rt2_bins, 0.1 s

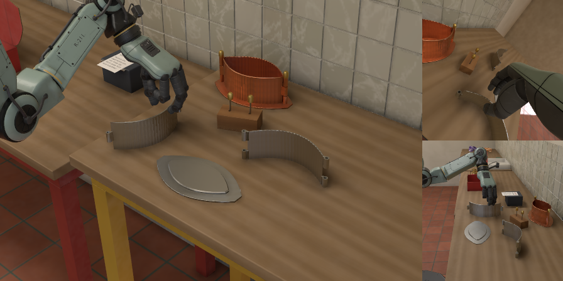R 505 136 100, 0 0 -100, 57 -82 0, 35, tips 20 29 149, 31 84 150, 8 83 150, -13 49 80. Camera 45 -1173 928, 33 76 -56, 91 -42 -3

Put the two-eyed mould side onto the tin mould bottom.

0 129 128 120 128 128 128 195 128 129 128 128 126 128 128 126 129 128 128 128
